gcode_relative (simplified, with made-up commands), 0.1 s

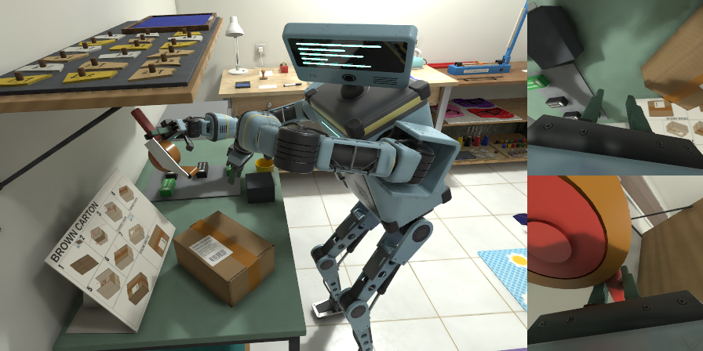R 733 -267 317, 71 66 24, -65 50 57, 22. L 476 -86 196, 27 -21 -94, 63 78 0, 40. Base. Camera 625 918 802, -21 -83 -51, -96 26 -4

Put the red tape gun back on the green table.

T1 G91 G1 X0.0 Y0.0 Z0.0 A0.0 B0.0 C0.0 S0.0
M100 (base) -0.2 -16.1 0.8
